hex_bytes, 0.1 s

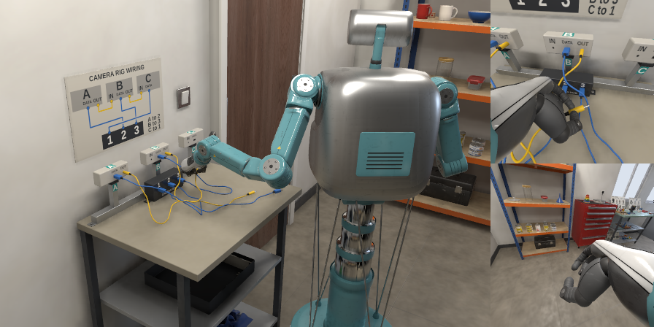R 791 647 1966, -18 82 54, 95 0 32, 10, tips 18 30 107, 17 65 108, 7 44 74. L -174 758 1657, 22 78 59, 97 -23 -6, 0, tips 18 -36 106, 18 -55 108, 7 -45 62. Base. Camera 860, 1 39 92, 100 -2 0

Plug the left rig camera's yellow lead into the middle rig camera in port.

800800800800800800E6980080080080080080080080080083B7BE7A285E82771FFF7800800800800800800800800800800800800
